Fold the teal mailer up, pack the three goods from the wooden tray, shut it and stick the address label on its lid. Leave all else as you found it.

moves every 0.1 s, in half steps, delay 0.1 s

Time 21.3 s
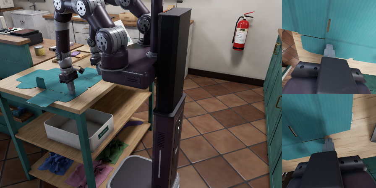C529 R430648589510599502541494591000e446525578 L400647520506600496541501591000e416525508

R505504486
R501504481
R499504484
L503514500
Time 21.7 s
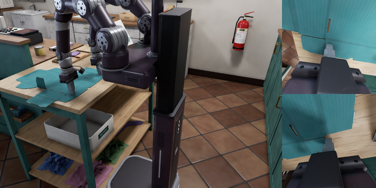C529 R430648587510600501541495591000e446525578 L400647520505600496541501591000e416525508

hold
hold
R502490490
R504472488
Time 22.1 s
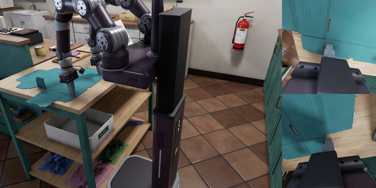C529 R430648587510599502541494591000e446525577 L400647520505600496541502591000e416525508

R496458485496502499500
R492454477492502501500
R488456469484500506500
R484460464476500510500
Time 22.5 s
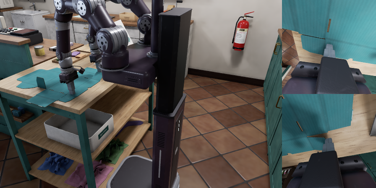C529 R430641585510599500542496591000e448519576 L400647520505600496541502591000e416525508

R479468453471500514500
R474476443467500516500
R471488438464500516500
R468500438466500517500
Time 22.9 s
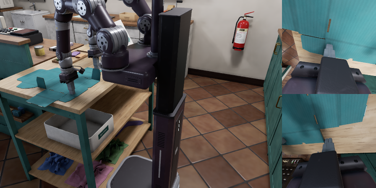C529 R426634576502598481541517589000e451514576 L400647520505600496541501591000e416525508

R468516441475500514500
R472530443487500508500
R479536453
R486536471
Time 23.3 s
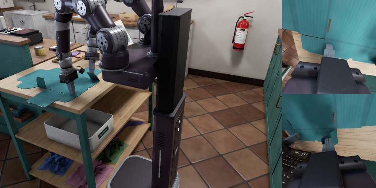C529 R420637563494593465539535585000e449520575 L400647520505600496541501591000e416525508

R493536485501500498500
R497536498504500498500
R499530502506500499500
R502522501506500499500
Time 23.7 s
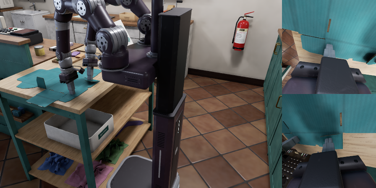C529 R418645559495594465539534586000e445526572 L400647520505600497541501591000e416525508

hold
hold
hold
hold
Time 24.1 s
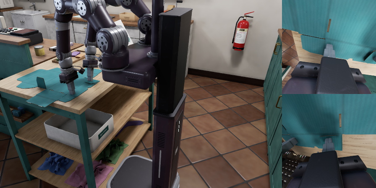C529 R418646559495594468539532586000e445527572 L400647520505600497541501591000e416525508

hold
R501512498
R497492490
R492468480 L501508498
R484448464 L499480494
R482446456502500497500 L493454483
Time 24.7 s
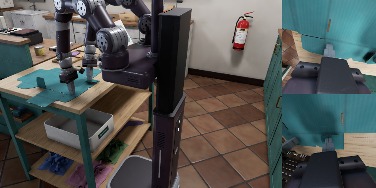C529 R417643557495595468540531586000e445524570 L400647520505600496541501591000e416525508

R490468469513500492500 L481456455498500499500
R500496490525500488500 L469478426497502498500
R506516509531500490500 L460494415494502498500
R509524521531500495500 L458502417
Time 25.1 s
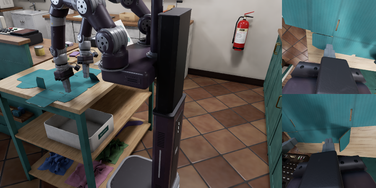C529 R415637552501598480541518589000e444518560 L395640509507600495542502591000e413519498

R511534522527502497500 L467518433494500501500
R510538517520502499500 L479530453
R506534509512500501500 L490532476
R505528503 L499526494497500500500
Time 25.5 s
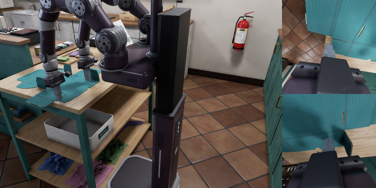C529 R416644556503600497542501591000e440523556 L388644496507599493542504591000e408523492

R504526501 L504520501
R502522501 L504512505
R502518501 L508506516
L513506526
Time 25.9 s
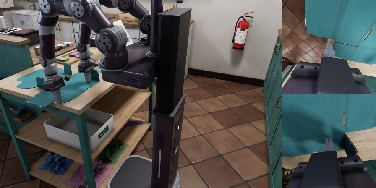C529 R417648556502600498542500591000e439525556 L388647496506599492542505591000e407525492

L511506522
R503516500
L509506519
hold
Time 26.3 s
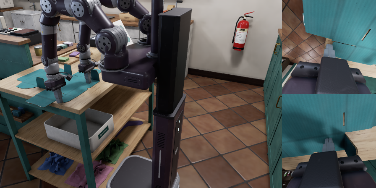C529 R417648556502600500542499591000e439525556 L389647497505599490541507591000e408526495

L509504519
L505490513505502496500
L502474511507504497500
L502460514507502497500
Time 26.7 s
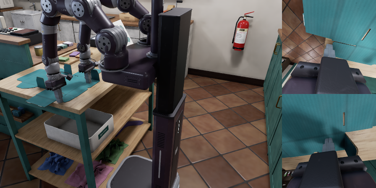C529 R417648557502600500542500591000e439525556 L389646498505599490543507590000e409523494

L508456520508500496500
L512456528516500492500
L517460539524500487500
L521466549530500485500
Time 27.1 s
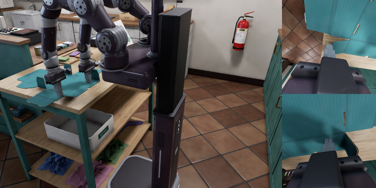C529 R417648557502600499542500591000e439525556 L391637502509600497543498590000e412516492

L527474558535500485500
L529486562536500484500
L528500564534500483500
L527518563525500488500
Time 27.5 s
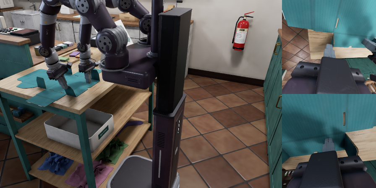C529 R417648557502600499542500591000e439525556 L396633512518597517542477588000e413515491

L526532557513500495500
L522536545507498497500
L515536530
L507538515499500502500
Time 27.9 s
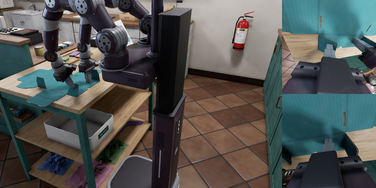C529 R417648557502600499542500591000e439525556 L402639524524593528540464584000e412523496

L502538501495500504500
L500530497495500504500
L498520499496500502500
L498516499
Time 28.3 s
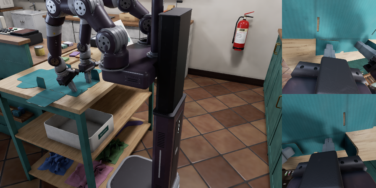C529 R417648557502600499542500591000e439525556 L402645525522594526541467585000e411527499

hold
hold
hold
hold
